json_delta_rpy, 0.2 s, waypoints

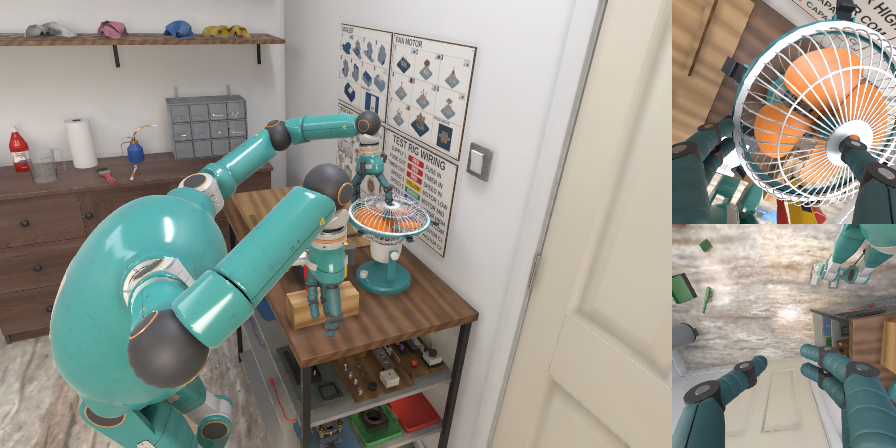R 360 -361 331, 1 0 -100, -17 99 -1, 36, tips 0 -27 145, 12 26 147, -12 26 146. L 567 292 255, 10 -9 -99, 67 -73 13, 107, tips 0 63 146, 12 -60 147, -12 -61 146. Base. Camera 287 -989 821, 12 89 -44, 99 -12 3

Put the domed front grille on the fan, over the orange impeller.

{"right": {"position": {"x": 0.4, "y": -0.6, "z": -0.2}, "thumb": {"thumb_x": 0.0, "thumb_y": 0.0, "thumb_z": -0.1}, "index": {"index_x": 0.0, "index_y": -0.3, "index_z": -0.7}, "middle": {"middle_x": 0.0, "middle_y": -0.3, "middle_z": -0.1}}, "left": {"position": {"x": 0.4, "y": -1.1, "z": -2.0}, "rotation": {"roll": -0.8, "pitch": -0.7, "yaw": 0.0}, "grip": 0.73, "thumb": {"thumb_x": 0.0, "thumb_y": -10.8, "thumb_z": 1.4}, "index": {"index_x": 0.0, "index_y": 11.2, "index_z": 1.3}, "middle": {"middle_x": 0.0, "middle_y": 10.9, "middle_z": 1.4}}}
